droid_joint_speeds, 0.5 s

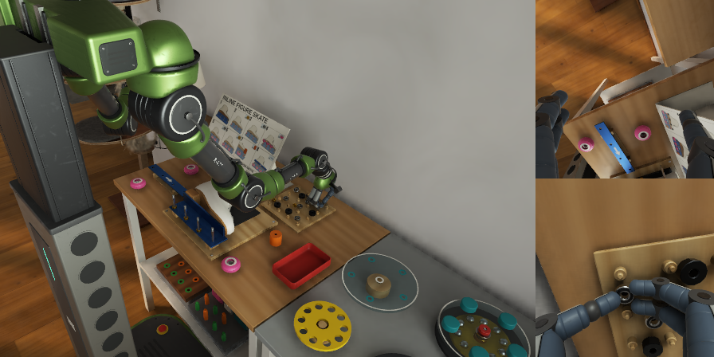R joints -3 28 60 -9 -49 -166, 700 -200 13, 0 0 -100, -99 13 0, 9, tips 0 -13 128, 12 13 130, -12 13 131. L joints 42 30 92 41 -107 121, 534 539 223, 0 -1 -100, 82 -57 0, 126, tips 0 75 145, 12 -74 147, -12 -74 147. Torso joints 660. Base. Camera -333 -908 960, 60 57 -56, 71 -71 3

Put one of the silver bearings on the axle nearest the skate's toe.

[-0.01, -0.01, 0.10, -0.03, -0.08, 0.02, 1.00, 0.000, 0.002, -0.002, 0.000, -0.003, -0.002, 0.000, -0.004, -0.001, 0.00, 0.00, 0.00, 0.00, 0.00, 0.00, 0.00, 0.000, 0.000, 0.000, 0.000, 0.000, 0.000, 0.000, 0.000, 0.000, 0.000, 0.000, 0.000, 0.000]
